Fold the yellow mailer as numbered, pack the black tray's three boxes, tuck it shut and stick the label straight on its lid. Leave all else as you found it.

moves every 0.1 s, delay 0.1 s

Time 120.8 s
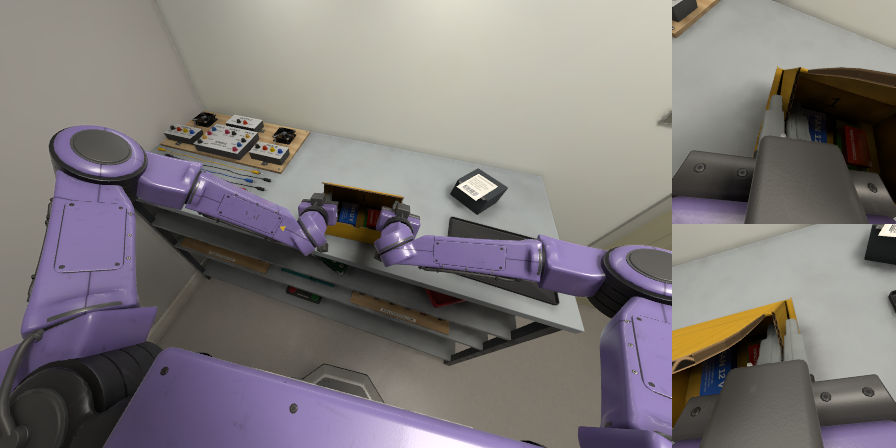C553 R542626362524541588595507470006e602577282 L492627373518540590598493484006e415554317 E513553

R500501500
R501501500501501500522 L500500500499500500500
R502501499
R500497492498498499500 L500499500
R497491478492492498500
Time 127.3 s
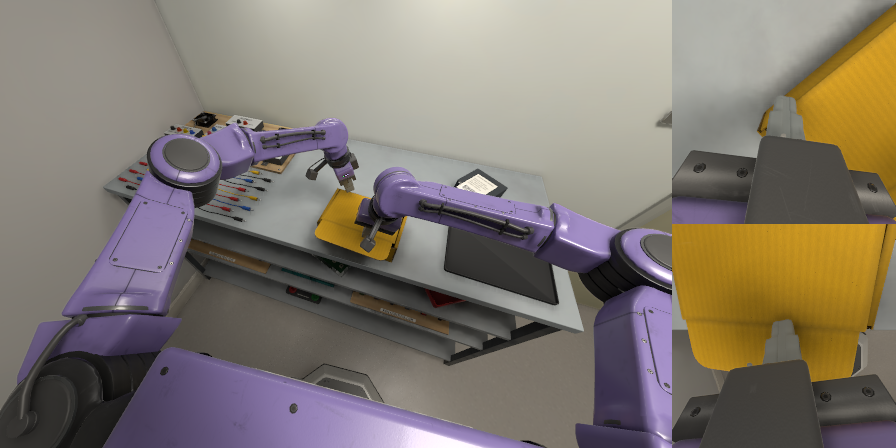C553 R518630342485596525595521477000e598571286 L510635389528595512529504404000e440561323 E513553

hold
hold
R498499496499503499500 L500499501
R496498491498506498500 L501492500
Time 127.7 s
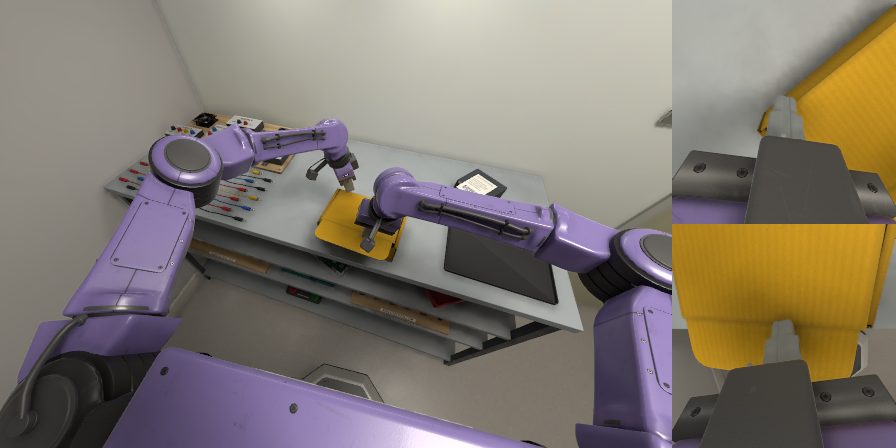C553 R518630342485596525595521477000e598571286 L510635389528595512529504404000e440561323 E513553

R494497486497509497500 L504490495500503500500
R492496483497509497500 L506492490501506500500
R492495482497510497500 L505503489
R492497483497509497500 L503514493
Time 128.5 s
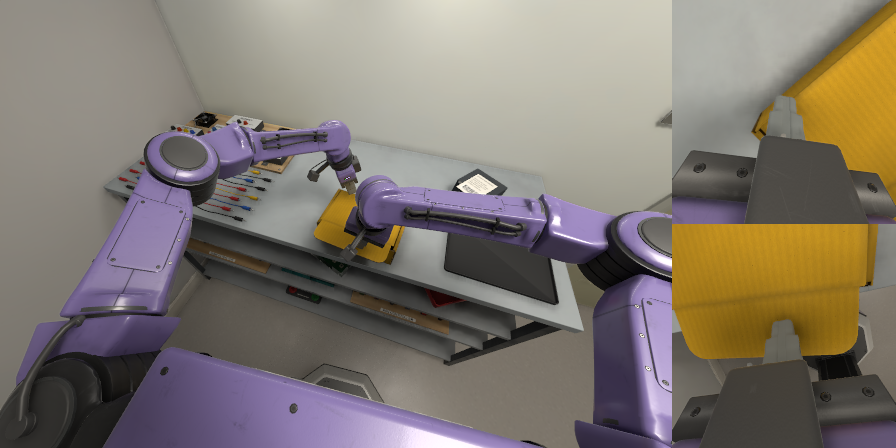C553 R513633332494597522591514461000e593567289 L511635386528595511523504403000e440560323 E513553

R486534499500500500500e488518507
R485534503e485518508
R485537506501500499500e483520507
R487539508502500499500e483520507
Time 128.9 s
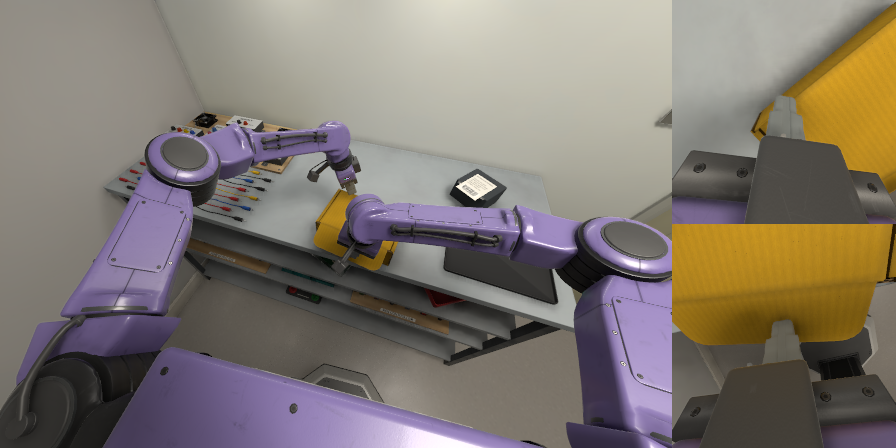C553 R508643332495597523591514461000e588572292 L511635386528595511523504403000e439560323 E513553

R492535510503501499500e486519505
R496531511505501499500
R501521514509501497500 L500508502
R506513519513502495500
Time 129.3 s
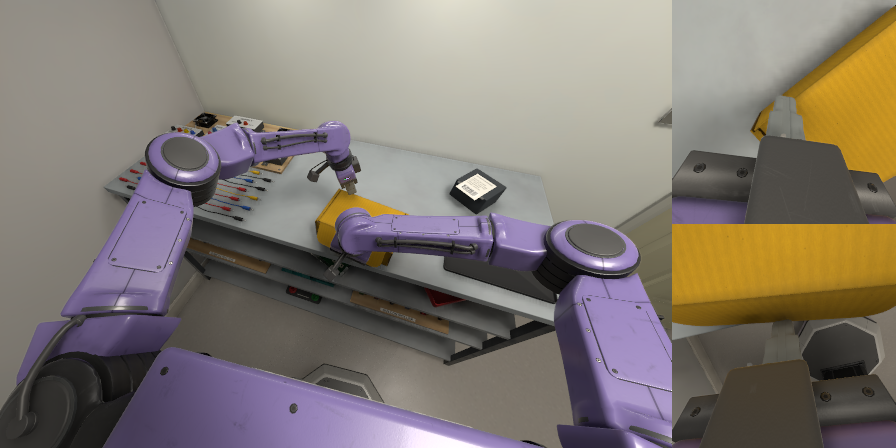C553 R507652334498596529591514461000e584576293 L511635387529595512524505403000e440560323 E513553

R507493520515502494500 L500508501
R506477516514502494500e497485502 L500507499
R504467512508501497500e500483499 L500506497
R503464509502500500500e505483498 L500506497
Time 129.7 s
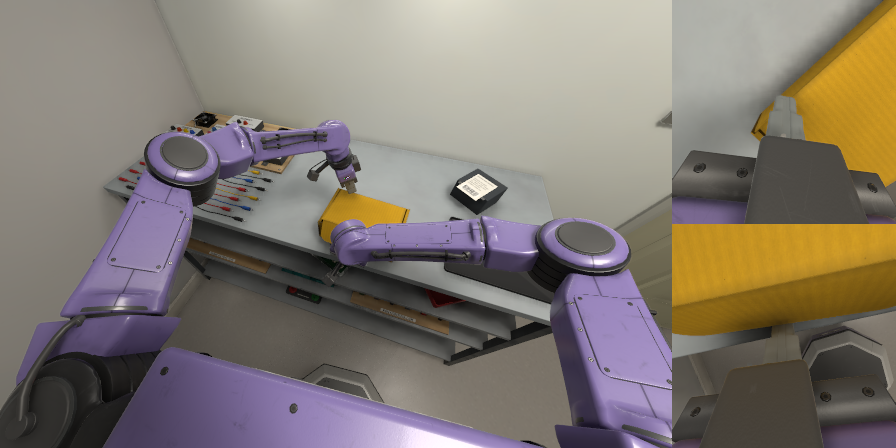C553 R508647338505591542591514461000e583573293 L511635387529595512524505403000e439560322 E513553

R502463508497499502500e508482497 L500506497e499505501
R502465507493499503500e509486496 L500506497
R503474509488498505500
R505484513485498506500
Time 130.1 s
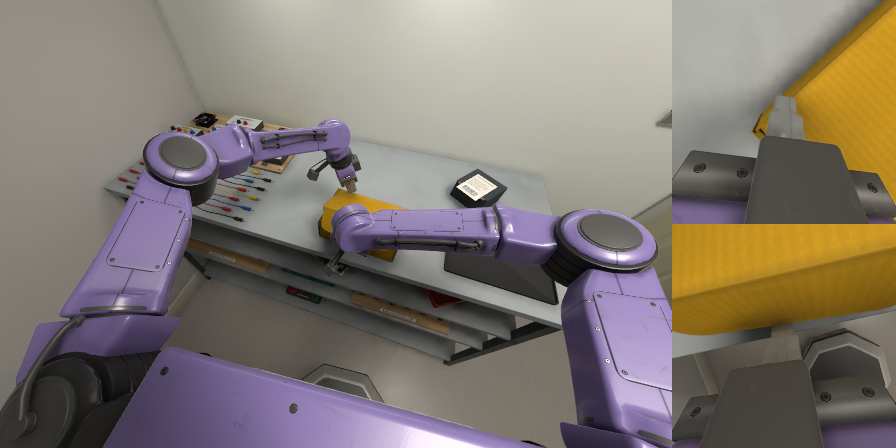C553 R509637339502593537591514461000e585568292 L511634387529595512523505403000e439560322 E513553

R506492515482497508500
R506495516483497508500
R505497512488498506500
hold
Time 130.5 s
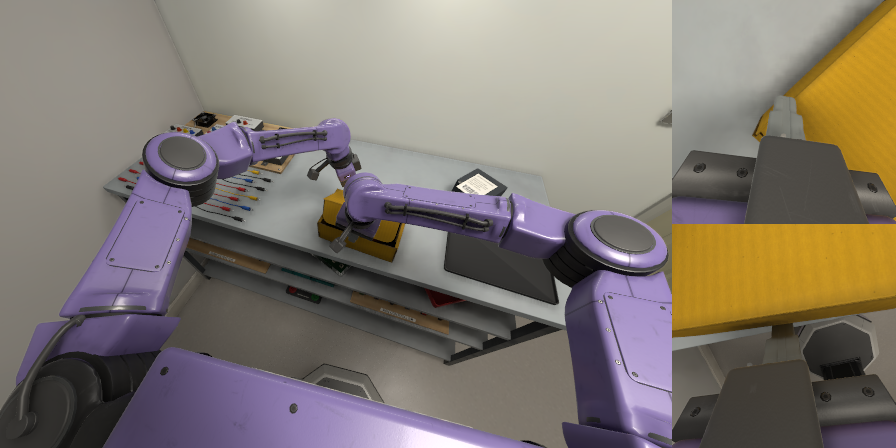C553 R510634342493598519591513461000e586570291 L511634386529595512523505403000e439560322 E513553

hold
hold
R501498503500500500500
hold
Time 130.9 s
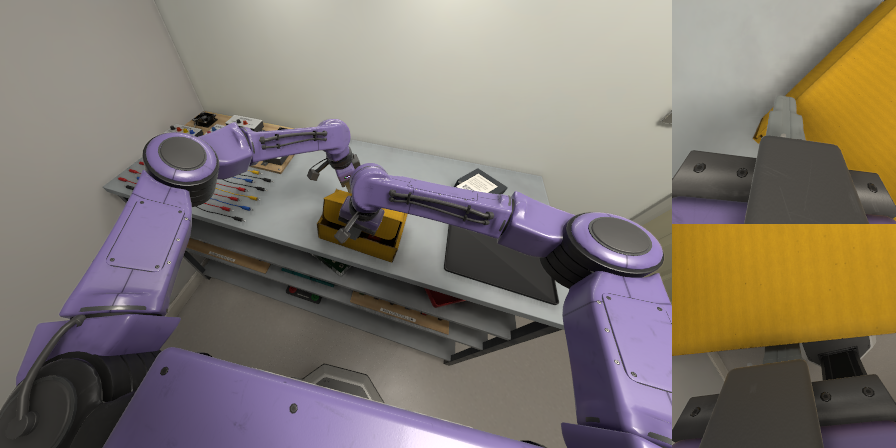C553 R511634343492599515591514461000e586570291 L511634386529595512523505403000e439560322 E513553

hold
hold
R501505500498498501500
R501510499495497503500
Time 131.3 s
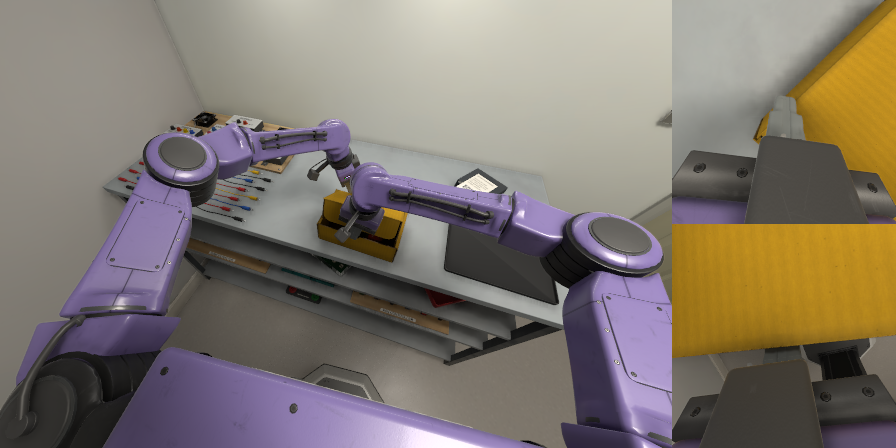C553 R511634343491599514591514461000e586570291 L511635386529595512523505403000e439560322 E513553

R502514499494497503500e502514499
R502513500494498503500
R502509501
hold
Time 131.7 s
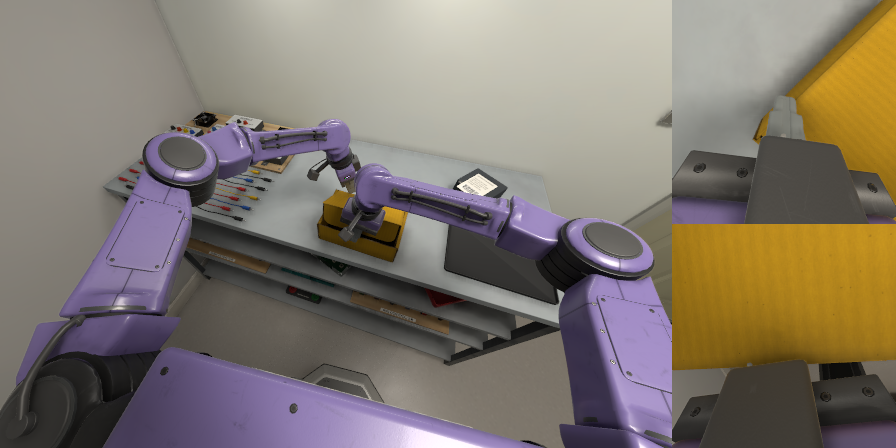C553 R511637343487599508592515463000e586573292 L511634386529595511523505403000e439560323 E513553

hold
hold
L495489495497497500500
L490474489494494500500
R502507502 L483468478488492499500
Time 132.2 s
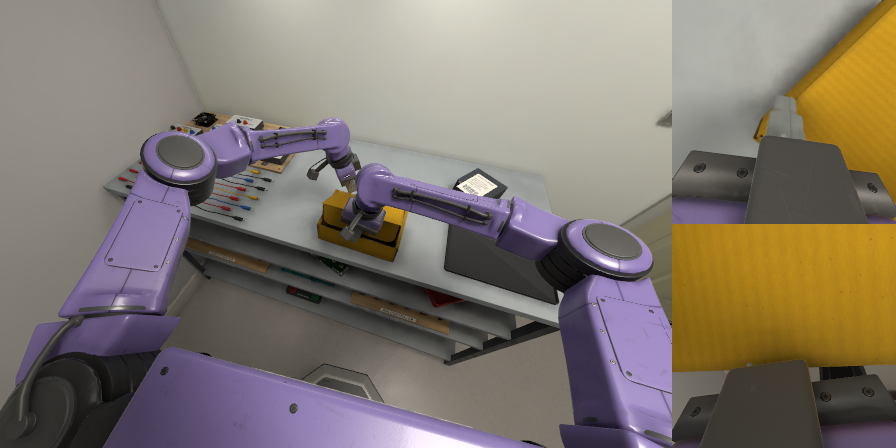C553 R511637342487599508592515463000e587573291 L510631384529595510526502403000e437558322 E513553

L478470471484491498500
L477481467482491497500
L478491467483492497500
L483507472488495498500
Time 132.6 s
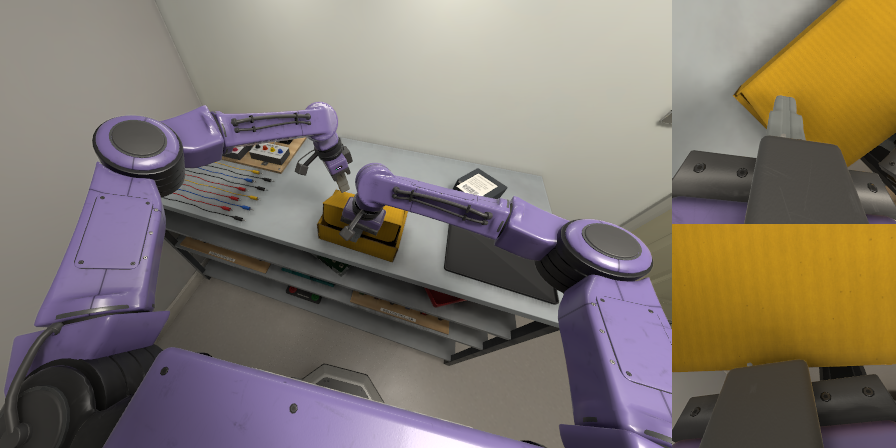C553 R511637343487599508592515463000e587574292 L503623374531595497536485408000e428552320 E513553

R502505501 L488521478e481506498
R500497497502500498500 L493530486e489511501
R499486491507500496500 L495533490498500501500e493513502
R493476482512501494500 L497528495
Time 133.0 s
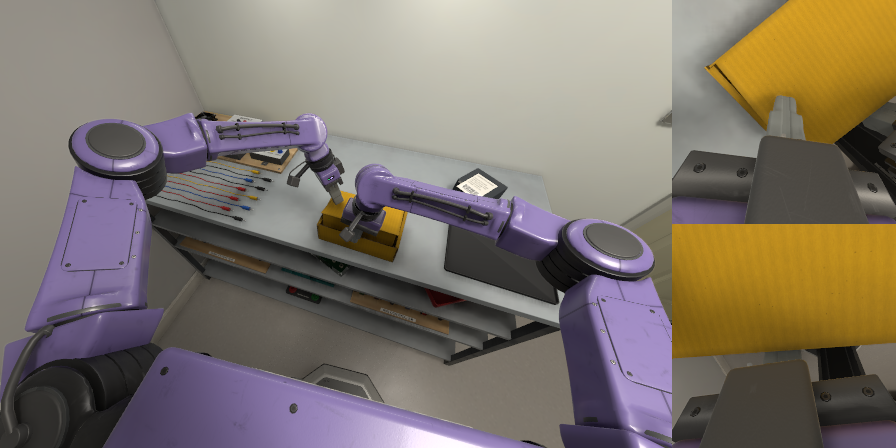C553 R510635340489599512592514464000e587572290 L500632367532594492537479410000e422554318 E513553

R491472475515502494500e503471497 L498522496
R492480479512501495500e501480498 L499514497
R496490488
L500505500
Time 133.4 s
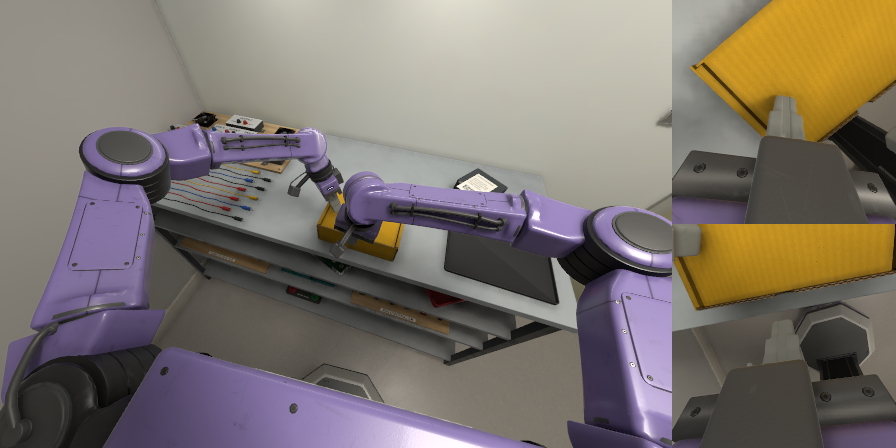C553 R508629335495597524592514465000e588565290 L500636367532594492538480410000e423557320 E513553

R500500500 L500505500
hold
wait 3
R500501502
hold
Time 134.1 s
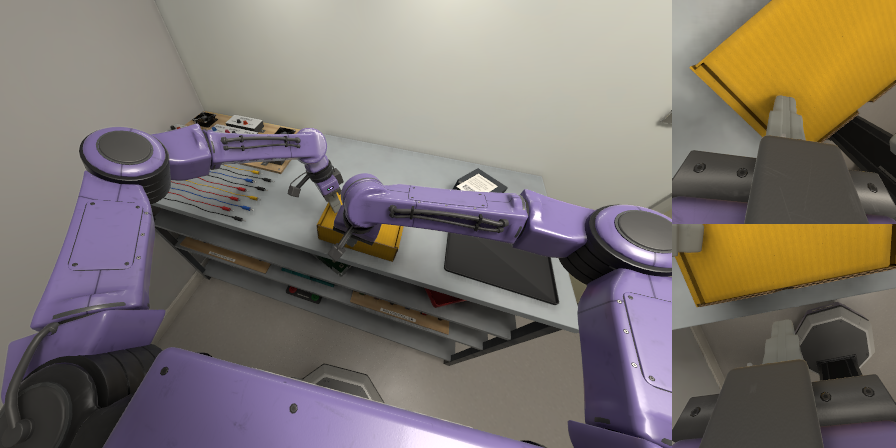C553 R508629334495597524592514465000e588565290 L499636367532594492538479410000e423556320 E513553

R499501502
hold
hold
hold
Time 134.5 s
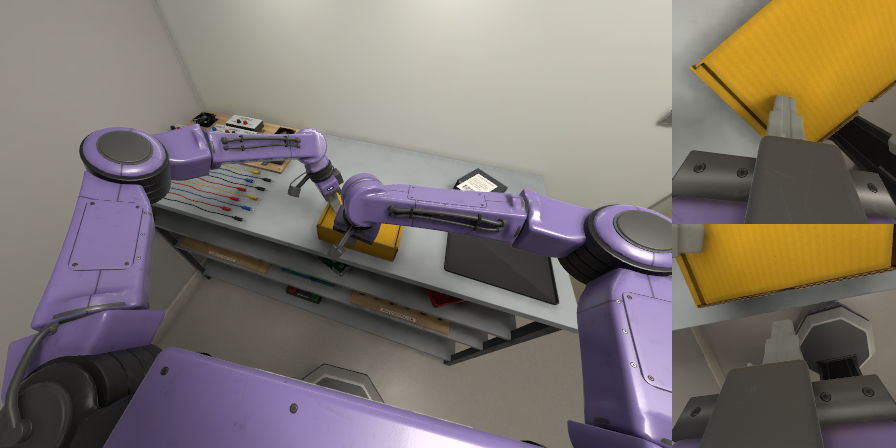C553 R508629335495597524592514465000e588565290 L499636367532594492538479410000e423556320 E513553

R519499495500496493535 L499488500500501500500
R537497489499492487500e516489491 L497474500501504500540
R551496484499489482500e522485487 L494469501503509501540
R555494481499488480500e521484486 L490475501504514502540
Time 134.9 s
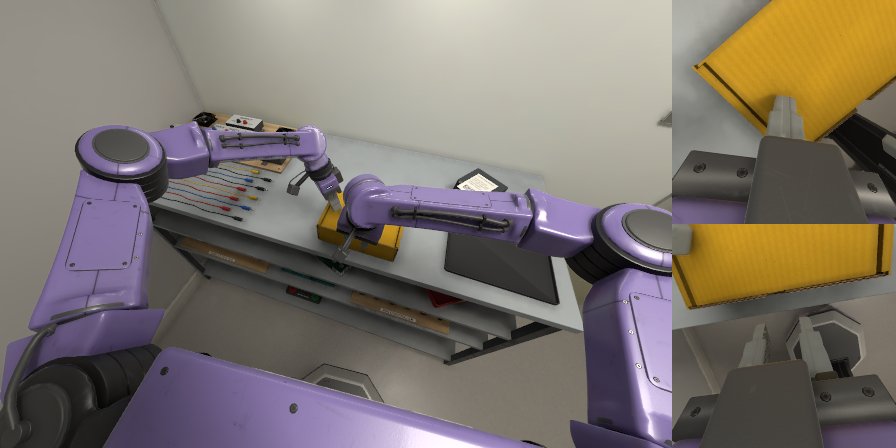C553 R517628332504597524596503471035e592562287 L499630367531595491534480408031e421553318 E513553

R556495480499488479500e520483485 L487485501505518503539
R556495481498488478500e521484484 L485490502505520503500
R555496486498488479500e518488485 L485492502506521503500
R554497492498489479500e519490485 L485492502506521502500
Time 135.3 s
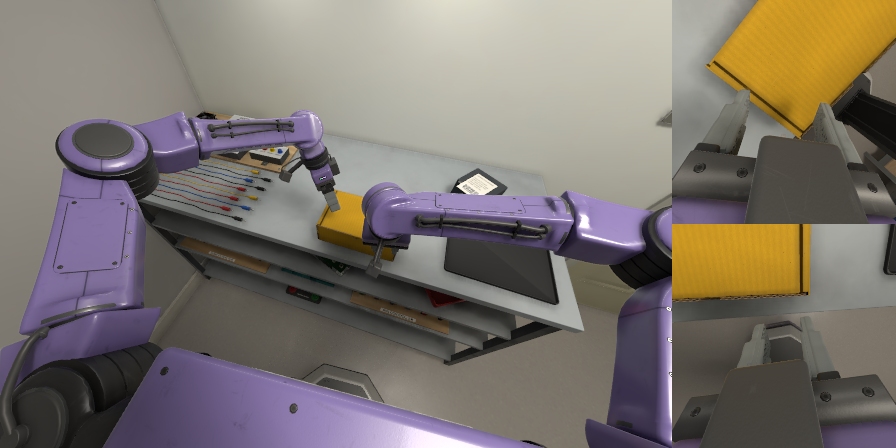C553 R536626326523594525597480485035e599557282 L494626367526596491513487402070e419553317 E513553

R552499505498490481500e514496489 L485492501506521502500
R549501520498490482500e509502494 L485492501506521503500
R546504536498491483500e504507499 L485493501506521503500
R544506547499491484500e500512503 L485494502505520503500
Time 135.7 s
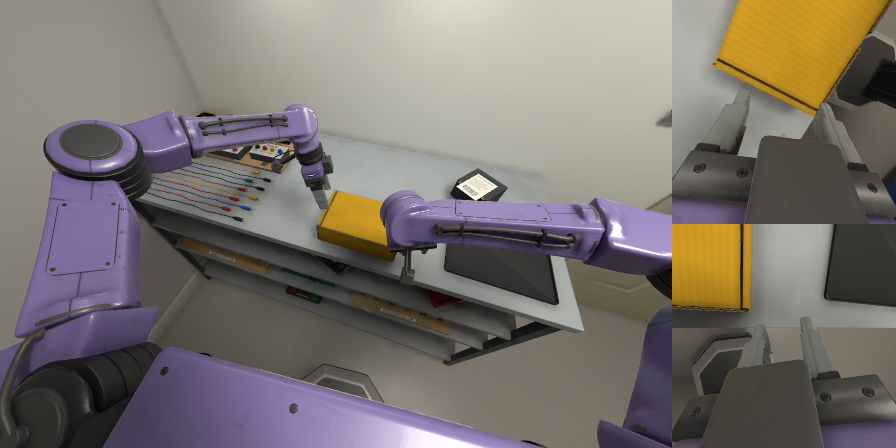C553 R552627331539588527592460497035e603557280 L489623368521597492489494401070e417552317 E513553

R543506552499491485500e498515505 L485493502505520503500
R542506553499491485500e495515507 L485493502505519503500
R542506553500491485500e495517507 L490494500504514502500
R542506554500491485500e492518509
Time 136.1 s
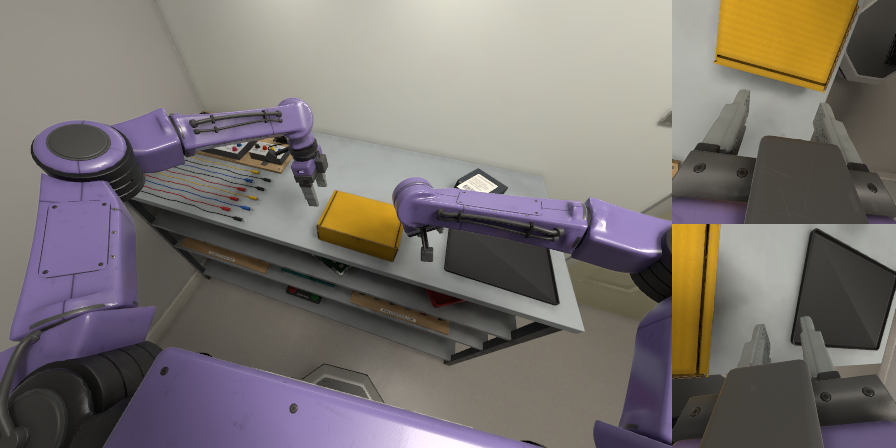C553 R566629348551581530583445507035e602562281 L484621368517598494468499405070e414552316 E513553

R542506554500491486500e490518510 L498499500
R542506554500491485500e488516510
R541507551500491485500e487517510
R538507547500490484500
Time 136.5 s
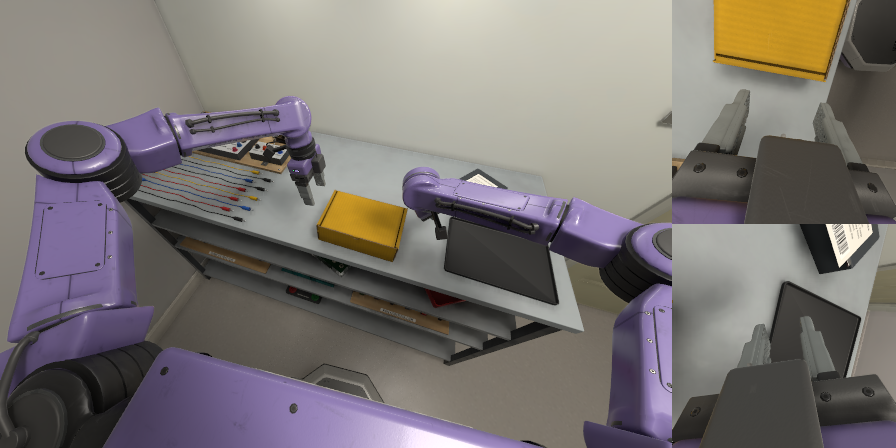C553 R580631366561571535572432515035e598568285 L484621368516599494466500406070e414552315 E513553

R534506539500489483500
R531507531500488482500
R527507524499488481500
R524508519499488481500
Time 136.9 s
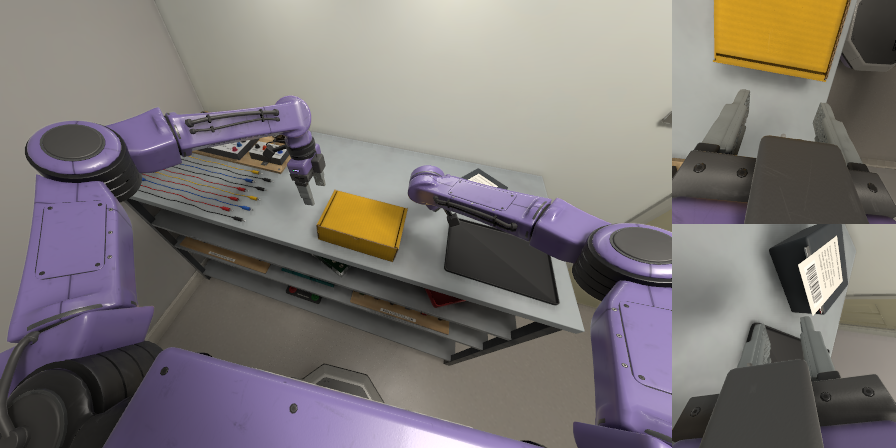C553 R592633378569559542554419523035e594571287 L484620368516599494466500406070e414552315 E513553

R516506512500491486500
R508503506
hold
hold
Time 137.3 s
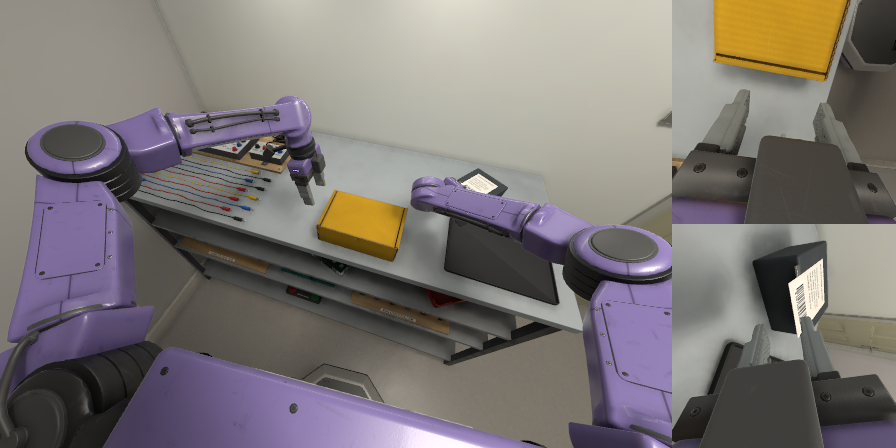C553 R596635381573550547542414527035e593573288 L484620368516599494466500406070e414552315 E513553

hold
hold
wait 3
R511500506e501505499
R521501512
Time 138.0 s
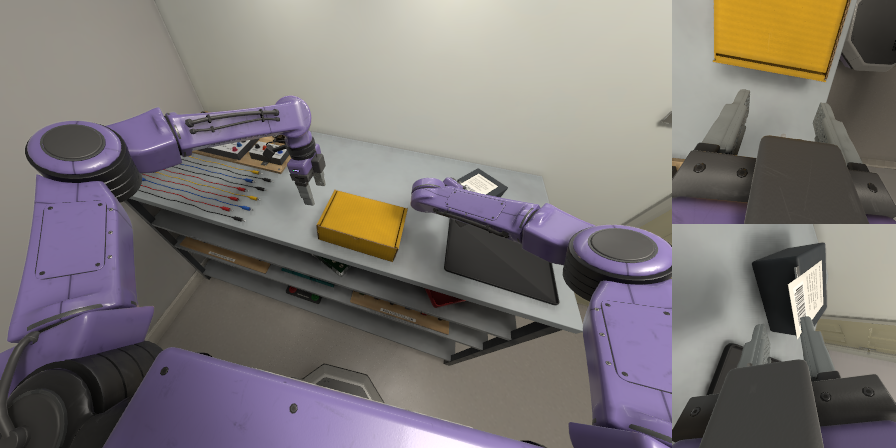C553 R596635381572550548542413527035e593573288 L484620368516598494466500406070e414552316 E513553

R527503515
R524503515
R517500511
R509496507500499500465
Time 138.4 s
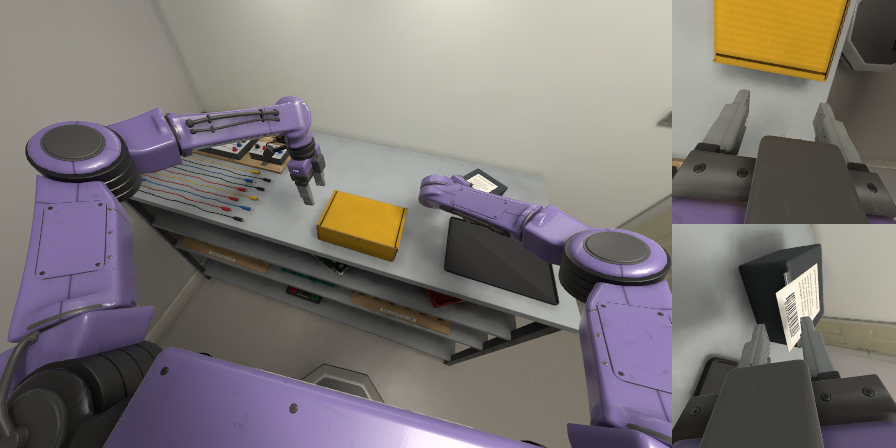C553 R604636386573550547542413527035e592575288 L483621368516599494466500406070e414552315 E513553

R504495503
R502495501
R501498500500500500500
R499503499
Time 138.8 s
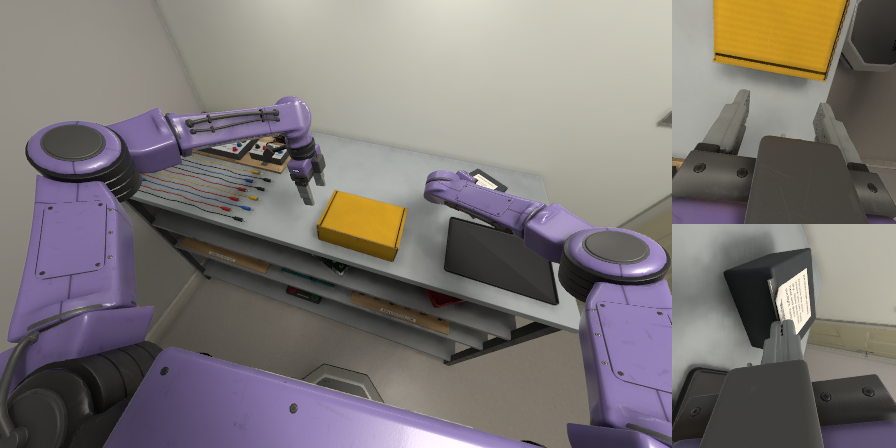C553 R606633387573549548541413527000e593574288 L484621369516598494466500406070e414552316 E513553

hold
hold
hold
hold
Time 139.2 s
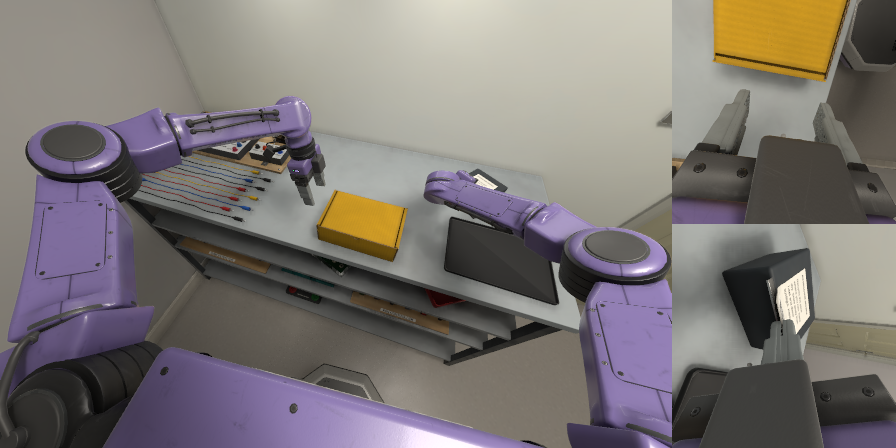C553 R606633387573549548541413527000e593574288 L484621369516598494466500406070e414552316 E513553

R497494498
R495485496
R490473493e509486495
R485466489
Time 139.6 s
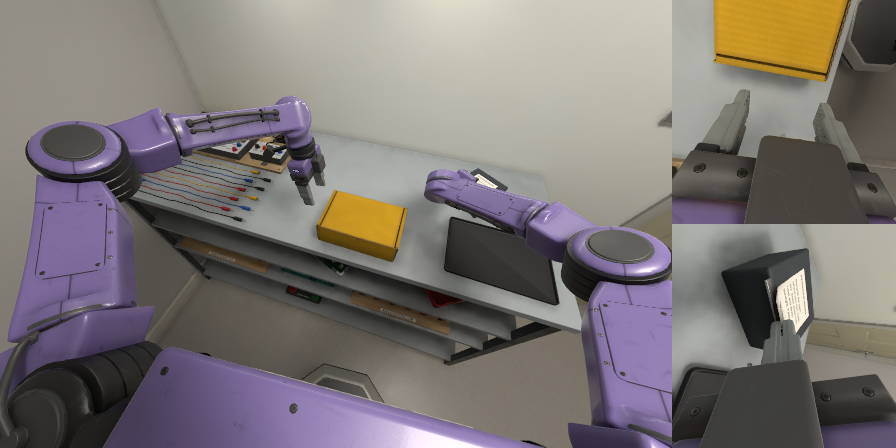C553 R604630386572550548541413527000e594572287 L483621368516599494466500406070e414552315 E513553

R479461486
R472462482500499500500
R461470478500495500500e509479492
R452480475500491500500e509484492
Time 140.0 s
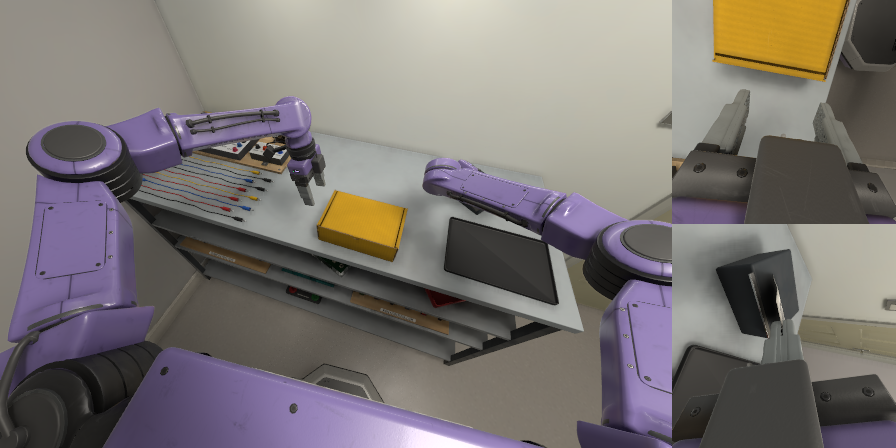C553 R596618381571550549541413528000e597565285 L484621368516598494466500406070e414552315 E513553

R445489472499487500500e508489493
R442494471500485500500
R441497471500484500500
R440498471500484500500e499492499
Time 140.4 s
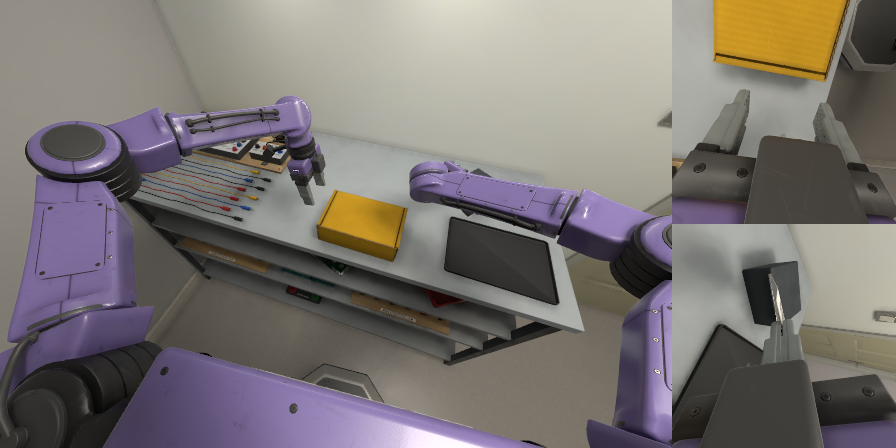C553 R577614372562550560536413534000e600560283 L484620369516598494466500406070e414552316 E513553

R440499471499483500500e497495501
R439499471499483500500
R439498471500483500500
R440498471500483500500e488494506
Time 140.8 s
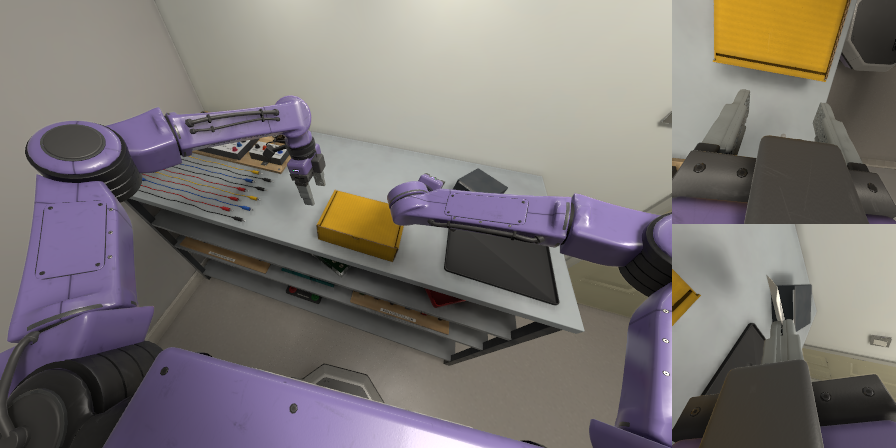C553 R559614363551550570529413540000e598558283 L484621368516598494466500406070e414552315 E513553

R440498471500483500500e487496507
R441498473500484500500e484499509
R444500477500486500500
R448501484500489501500
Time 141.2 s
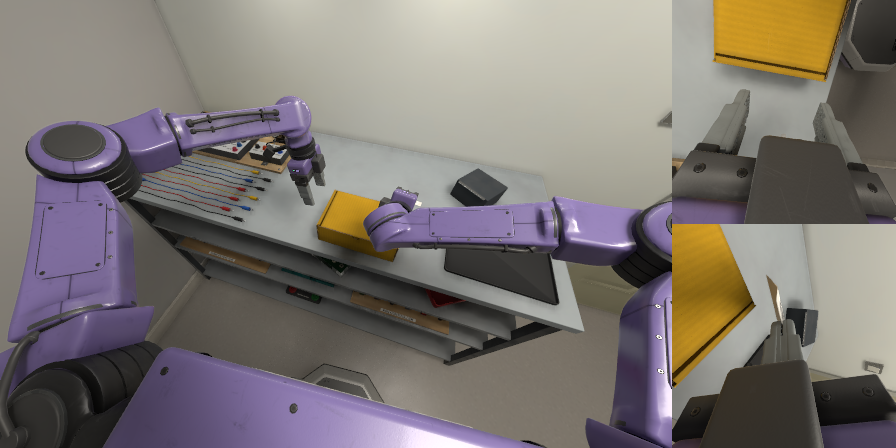C553 R537613353535550579520413545000e593557286 L484621368516599494466500406070e414552316 E513553

R453504494499492500500
R458505503e470505514
R462507509500498500500e468509514
R466507511e470510512
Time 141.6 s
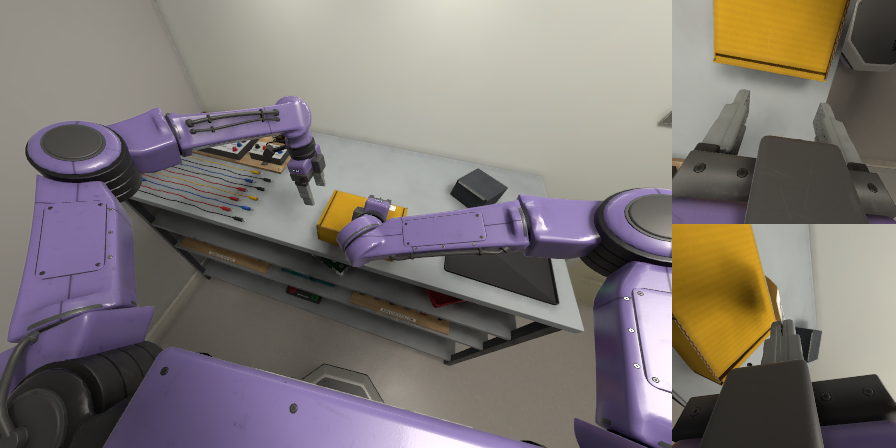C553 R524614352530550581517413547000e582558291 L484621369516599494466500406070e414552316 E513553

R476505508
hold
R496500501
hold
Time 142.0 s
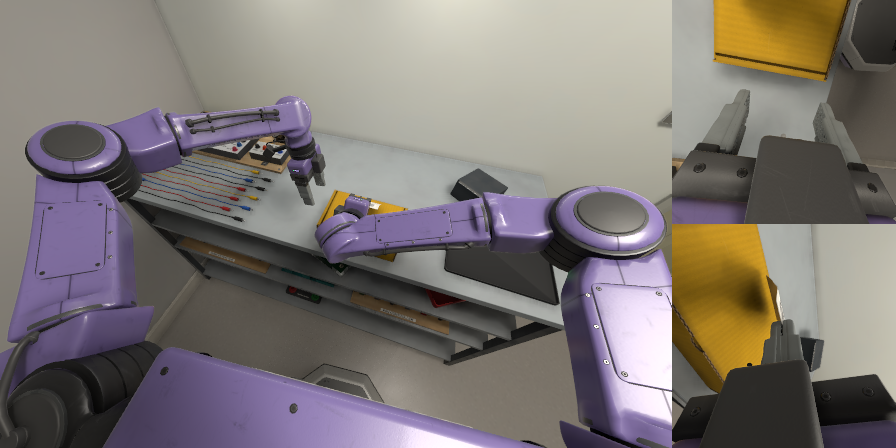C553 R516616354530550581517413547000e577560293 L484621368516598494466500406070e414552315 E513553

hold
hold
R500507500
R500514500 L504500500500500500460
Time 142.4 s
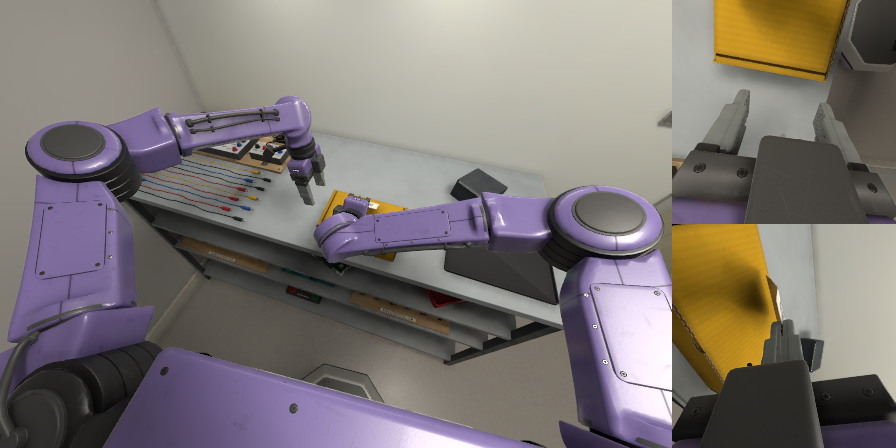C553 R516616354530550581517413547000e576560293 L484620368516598494466500406070e414552315 E513553

R500519500 L523502500501500501460
R500520500 L544505500501500503475
R500520498e499511502 L560507500502500504500
R500521497e499512502 L567508499502500505500
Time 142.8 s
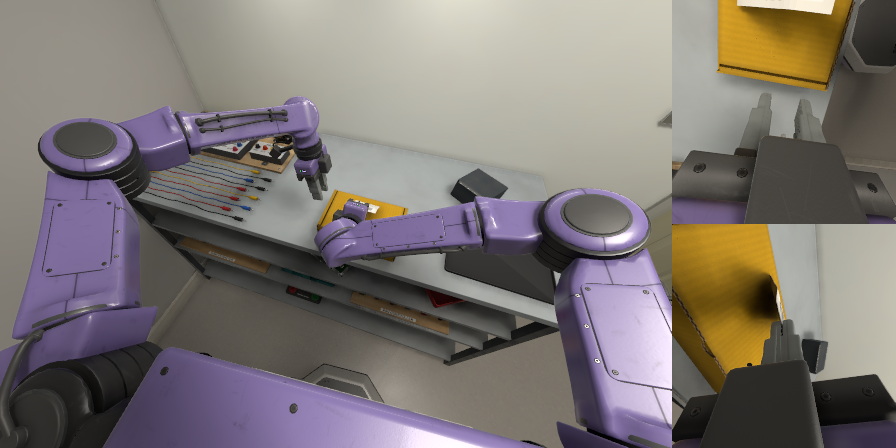C553 R516623354530550581517413547000e575562294 L495622369514599495466500406024e425551318 E513553

R499520496e498512502 L566510499502500505500
R498520495e496511502 L561514498502500504500
R498520495e495511502 L549525496
R498519495e495511502 L536533494
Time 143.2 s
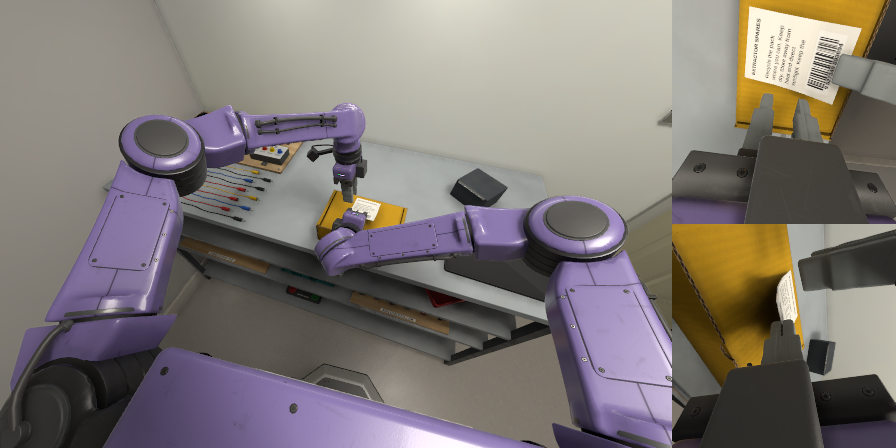C553 R515629353530550582517413547000e573567295 L515626368508600496466499406024e445555321 E513553

R499513497 L521532495e518519502
R499507498 L509524497
L502517499
L500512500
